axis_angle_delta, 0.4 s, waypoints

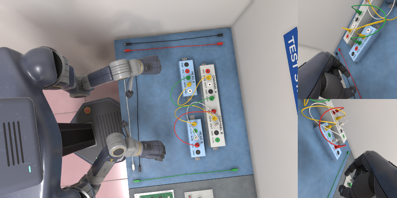R 356 -158 970, 12 -50 -86, 99 3 13, 12, tips 15 28 124, 15 66 125, 7 43 74, -10 40 66, -22 40 59. L 419 222 980, 9 35 -93, -97 23 -1, 12, tips 15 -28 125, 15 -66 125, 7 -44 74, -10 -40 66, -21 -39 59. Base. Camera 349 -27 2012, 2 11 -99, 97 -23 0

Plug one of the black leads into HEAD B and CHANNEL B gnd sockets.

right position: -8.9 -5.4 -7.2; rotation: -0.83 0.31 -0.47 24.5; gripper: 1.2; thumb: 0.0 0.0 0.0; index: 0.0 0.0 0.0; middle: 0.0 -0.1 0.0; ring: 0.0 0.0 0.0; little: 0.0 0.0 0.0
left position: -7.0 1.0 -8.0; rotation: 0.97 -0.21 0.07 27.8; gripper: 1.2; thumb: 0.0 -0.1 0.0; index: 0.0 0.0 0.0; middle: 0.0 0.0 0.0; ring: 0.0 0.0 0.0; little: 0.0 0.0 0.0
base: 0.0 0.0 0.0
